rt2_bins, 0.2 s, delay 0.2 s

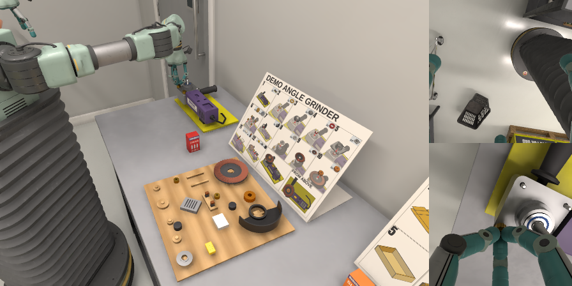R 617 -353 112, 0 -1 -100, -75 -66 1, 3, tips 0 -9 147, 8 5 147, -8 5 147. L 392 227 338, 0 0 -100, 0 -100 0, 142, tips 0 82 147, 71 -41 147, -71 -41 147. Base. Camera -449 -882 663, 75 25 -61, 32 -95 0

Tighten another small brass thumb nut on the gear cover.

0 128 128 128 130 128 208 250 128 128 128 128 128 128 128 128 128 128 128 128 128 128 128 0 128 128 128 128 128 128 128 128 128 128 128 128
